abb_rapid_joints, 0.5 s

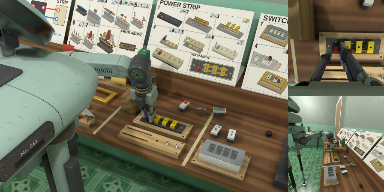R joints -51 98 80 129 92 89 -77, 645 -91 49, 26 -1 -97, -3 -100 0, 21. Torso joints 588. Base. Camera -268 -514 795, 75 36 -55, 43 -90 -1
MoveAbsJ [-51.3,98.3,80.4,128.8,92.3,88.8,-76.6], vmax, fine, tool0;
g_MoveTo 20.9;
Set_torso [588.2];
Set_base [0.0,0.0,0.0];

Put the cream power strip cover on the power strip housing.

MoveAbsJ [-53.3,99.7,76.8,129.7,89.1,90.2,-76.8], vmax, fine, tool0;
g_MoveTo 21.2;
Set_base [0.0,0.1,0.0];
